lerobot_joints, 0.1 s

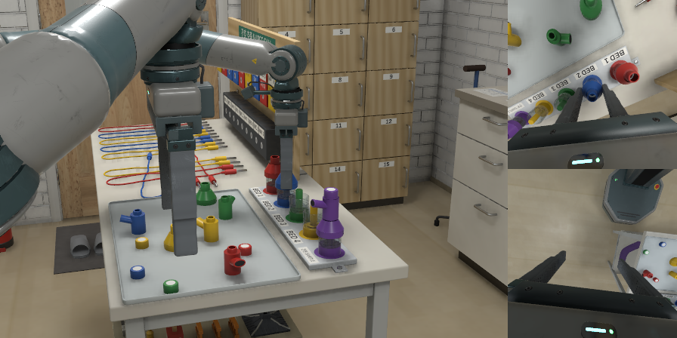R joints 106 66 -82 125 -71 105 -118, 445 -348 251, 0 0 -100, 0 100 0, 128. L joints 93 31 -101 67 -84 82 -161, 749 258 70, 0 0 -100, 29 96 0, 49. Torso joints 638. Base. Camera 379 -1045 540, 21 93 -31, 97 -23 -1
{"right_j1.pos": 106.3, "right_j2.pos": 66.2, "right_j3.pos": -81.6, "right_j4.pos": 125.4, "right_j5.pos": -70.7, "right_j6.pos": 104.8, "right_j7.pos": -117.8, "right_grip.pos": 100, "left_j1.pos": 93.4, "left_j2.pos": 30.5, "left_j3.pos": -100.9, "left_j4.pos": 67.2, "left_j5.pos": -83.7, "left_j6.pos": 82.4, "left_j7.pos": -161.0, "left_grip.pos": 38, "t1.pos": 638.4, "forward.pos": 0.0, "left.pos": 0.0, "turn_left.pos": 0.0}

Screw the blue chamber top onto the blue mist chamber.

{"right_j1.pos": 106.3, "right_j2.pos": 66.2, "right_j3.pos": -81.6, "right_j4.pos": 125.4, "right_j5.pos": -70.7, "right_j6.pos": 104.8, "right_j7.pos": -117.8, "right_grip.pos": 100, "left_j1.pos": 93.4, "left_j2.pos": 30.4, "left_j3.pos": -100.9, "left_j4.pos": 67.1, "left_j5.pos": -83.7, "left_j6.pos": 82.5, "left_j7.pos": -161.0, "left_grip.pos": 50, "t1.pos": 638.4, "forward.pos": 0.1, "left.pos": 0.1, "turn_left.pos": 0.0}
